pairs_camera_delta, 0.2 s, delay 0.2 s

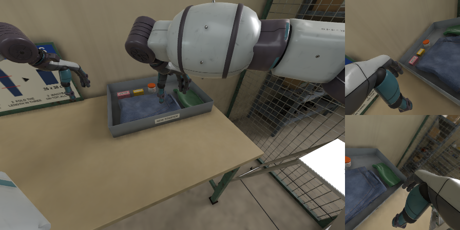R 0 -91 561, 0 74 67, 75 -45 49, 97, tips 21 -1 154, 30 117 155, 6 116 155. L -436 -119 615, 0 74 67, -4 67 -74, 90, tips 21 -3 153, 30 -113 155, 5 -113 155. Base. Head 29 41. Camera 1321, 0 -75 -66

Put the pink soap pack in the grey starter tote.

R: position x=-1 y=+0 z=-1 rotation rx=+0.1 ry=-0.1 rz=-0.1 grip=+22 thumb thumb_x=+0 thumb_y=-12 thumb_z=-1 index index_x=+0 index_y=+13 index_z=-1 middle middle_x=+0 middle_y=+13 middle_z=+0 | L: position x=-2 y=+2 z=-3 rotation rx=-0.1 ry=+0.6 rz=+0.3 grip=+29 thumb thumb_x=+0 thumb_y=+16 thumb_z=-1 index index_x=+0 index_y=-15 index_z=+0 middle middle_x=+0 middle_y=-16 middle_z=+0 | base forward=+0 left=+0 turn_left=+0.0 | head pan=-0.1 tilt=+0.0
